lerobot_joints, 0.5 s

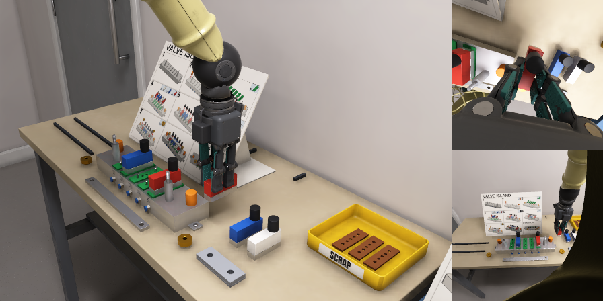R joints 153 16 -24 116 -3 -33 -19, 591 -505 114, 0 0 -100, -12 -99 0, 21. Torso joints 605. Camera 17 -1045 570, 66 60 -45, 67 -74 0
{"j1.pos": 152.7, "j2.pos": 15.9, "j3.pos": -24.0, "j4.pos": 115.7, "j5.pos": -3.5, "j6.pos": -33.2, "j7.pos": -18.5, "grip.pos": 19, "t1.pos": 604.7}

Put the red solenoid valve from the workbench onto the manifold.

{"j1.pos": 158.4, "j2.pos": 6.8, "j3.pos": -17.7, "j4.pos": 121.3, "j5.pos": 1.0, "j6.pos": -36.3, "j7.pos": -12.2, "grip.pos": 0, "t1.pos": 604.6}
